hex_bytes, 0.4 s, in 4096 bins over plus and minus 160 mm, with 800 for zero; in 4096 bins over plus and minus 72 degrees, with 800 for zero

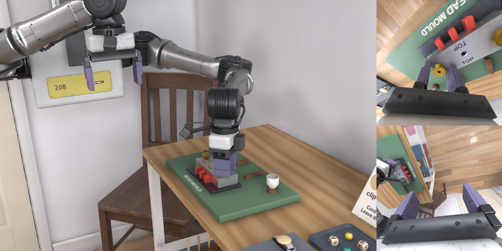R -172 203 894, 0 100 0, -93 0 -36, 94. L 73 456 955, 0 100 0, 39 0 92, 36. Camera 527, -2 33 94, 100 5 0

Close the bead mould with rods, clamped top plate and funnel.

80080280080080080000057482E7338087FD7088C7
